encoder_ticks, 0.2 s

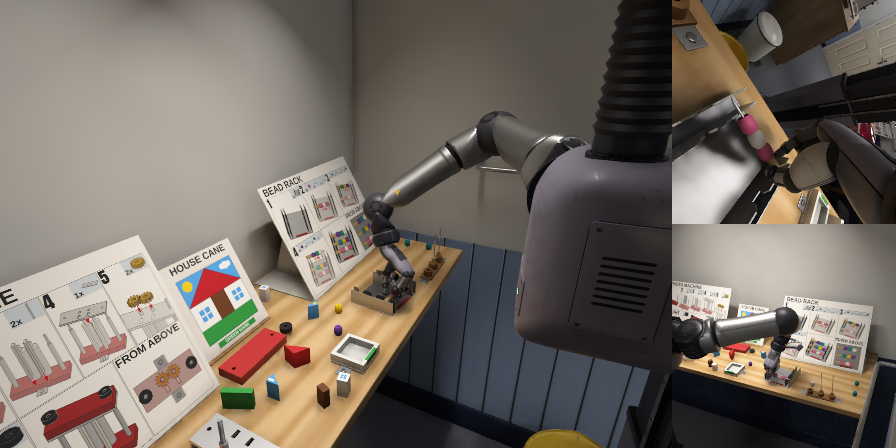R joints 114 67 34 99 123 71 19, 372 -285 39, 24 22 -95, -96 21 -19, 6, tips 14 26 104, 14 52 105, 5 38 53, -8 37 47. Torso joints 791. Base. Camera 148 480 522, 40 -84 -36, -91 -42 -2
3344,2808,2432,3171,3446,2859,2262,6,14,26,104,14,52,105,5,38,53,-8,37,47,791,0,0,2048

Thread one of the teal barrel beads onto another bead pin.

3414,2839,2432,3202,3437,2919,2291,8,13,25,104,13,53,105,5,37,57,-8,35,51,791,0,0,2048
